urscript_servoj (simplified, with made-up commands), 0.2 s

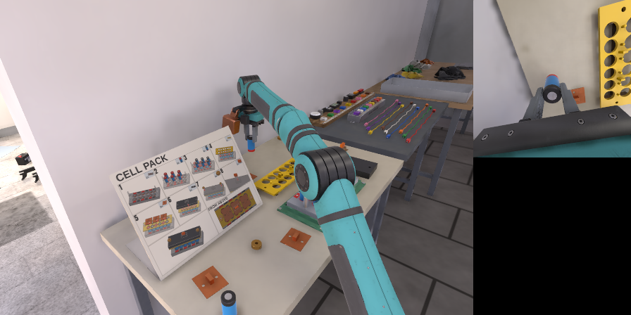R joints 51 42 43 0 95 -120, 681 -753 122, 0 0 -100, -94 35 0, 31. Base. Camera 292 273 605, 36 -81 -46, -92 -39 -5
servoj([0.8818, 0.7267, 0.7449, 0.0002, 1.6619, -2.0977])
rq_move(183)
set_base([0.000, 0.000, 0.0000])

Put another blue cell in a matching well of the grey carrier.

servoj([0.9071, 0.6282, 0.8388, 0.0000, 1.6672, -2.1234])
rq_move(206)
set_base([0.000, 0.000, 0.0002])
